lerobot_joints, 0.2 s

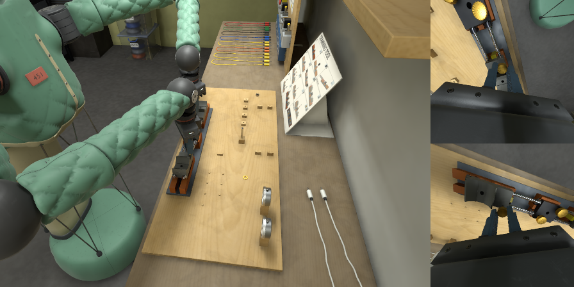R joints 93 42 -99 118 -92 83 -135, 663 -109 109, 0 0 -100, -52 86 0, 21. L joints 100 44 -108 123 89 -77 137, 628 123 107, 1 0 -100, -85 53 0, 21. Torso joints 683. Base. Camera 866 -743 720, -13 73 -67, 99 15 -3
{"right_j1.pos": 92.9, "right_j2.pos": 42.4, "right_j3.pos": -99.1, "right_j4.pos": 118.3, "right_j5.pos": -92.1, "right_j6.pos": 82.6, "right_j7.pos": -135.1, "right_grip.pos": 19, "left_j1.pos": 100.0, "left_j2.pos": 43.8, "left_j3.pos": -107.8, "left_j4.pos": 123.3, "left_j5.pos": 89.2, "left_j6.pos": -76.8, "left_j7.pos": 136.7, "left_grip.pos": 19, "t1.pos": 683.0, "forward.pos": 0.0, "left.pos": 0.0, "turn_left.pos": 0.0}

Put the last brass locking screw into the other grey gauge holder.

{"right_j1.pos": 92.9, "right_j2.pos": 42.4, "right_j3.pos": -99.1, "right_j4.pos": 118.3, "right_j5.pos": -92.1, "right_j6.pos": 82.6, "right_j7.pos": -135.1, "right_grip.pos": 8, "left_j1.pos": 99.6, "left_j2.pos": 43.7, "left_j3.pos": -108.0, "left_j4.pos": 123.2, "left_j5.pos": 88.7, "left_j6.pos": -76.6, "left_j7.pos": 136.7, "left_grip.pos": 8, "t1.pos": 683.0, "forward.pos": 0.0, "left.pos": 0.1, "turn_left.pos": 0.0}
